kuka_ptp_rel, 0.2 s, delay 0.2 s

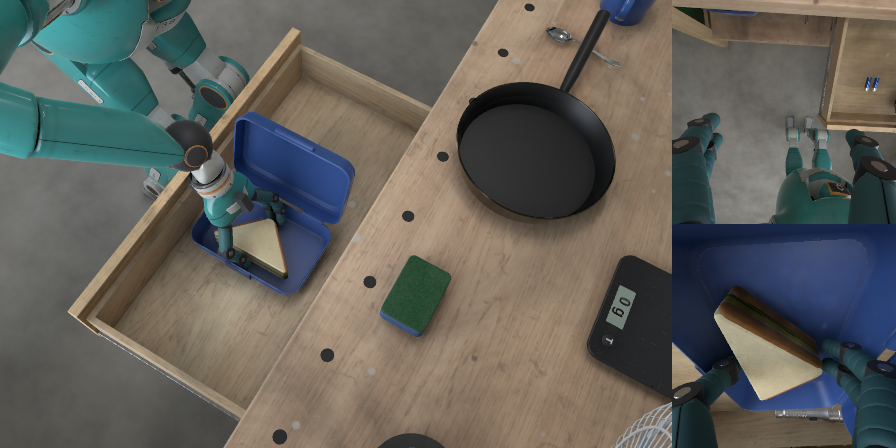R joints -16 130 31 120 -105 40 158, 524 -320 26, 43 0 -90, 0 100 0, 79, tips 0 -49 146, 12 47 147, -12 47 147. L joints 159 70 -87 88 -56 110 -34, 483 188 355, 0 0 -100, 0 -100 0, 126, tips 0 75 145, 12 -74 147, -12 -74 147. Torso joints 296. Camera 804 -625 976, -18 38 -91, 87 50 4

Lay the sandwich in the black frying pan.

R: GRIP(64.5)
R: SET_index({index_x 0.0, index_y -3.5, index_z 0.0})
R: SET_middle({middle_x 0.0, middle_y -3.3, middle_z 0.0})
